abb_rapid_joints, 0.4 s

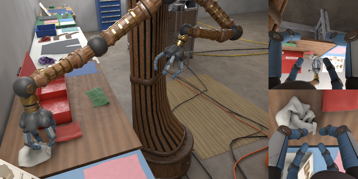R joints -39 -56 115 55 49 -88 -94, -242 -923 950, 0 0 -100, 100 3 0, 47, tips 0 -33 179, 35 0 179, 0 34 179, -34 0 179. L joints 6 51 -115 136 37 -69 -29, 82 -223 1049, -27 -51 -82, 90 17 -41, 100, tips 0 60 179, 60 0 179, 0 -59 179, -60 0 179. Torso joints 532. Base. Camera 443 -1317 1599, -41 76 -51, 89 45 -3
T_ROB_R: MoveAbsJ [-38.8,-56.1,114.8,55.5,49.2,-88.2,-94.3], vmax, fine, tool0;
T_ROB_R: g_MoveTo 47.4;
T_ROB_R: Set_thumb [0.0,-33.1,178.9];
T_ROB_R: Set_index [35.5,-0.1,178.5];
T_ROB_R: Set_middle [-0.5,33.9,179.1];
T_ROB_R: Set_ring [-34.0,-0.1,179.1];
T_ROB_L: MoveAbsJ [6.4,50.8,-115.0,136.3,36.7,-69.2,-29.2], vmax, fine, tool0;
T_ROB_L: g_MoveTo 99.7;
T_ROB_L: Set_thumb [0.0,59.9,179.1];
T_ROB_L: Set_index [59.5,0.0,178.9];
T_ROB_L: Set_middle [0.1,-59.4,179.1];
T_ROB_L: Set_ring [-59.5,0.1,178.9];
Set_torso [531.5];
Set_base [0.0,0.0,0.0];

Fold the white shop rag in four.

T_ROB_R: MoveAbsJ [-40.0,-55.5,114.2,52.3,49.1,-85.2,-95.1], vmax, fine, tool0;
T_ROB_R: g_MoveTo 35.7;
T_ROB_R: Set_thumb [0.0,-26.7,178.5];
T_ROB_R: Set_index [28.3,-0.1,178.2];
T_ROB_R: Set_middle [-0.5,26.8,178.2];
T_ROB_R: Set_ring [-26.4,-0.1,178.1];
T_ROB_L: Set_thumb [0.0,60.1,179.1];
T_ROB_L: Set_index [59.8,0.0,178.9];
T_ROB_L: Set_middle [0.1,-59.6,179.1];
T_ROB_L: Set_ring [-59.8,0.1,178.9];
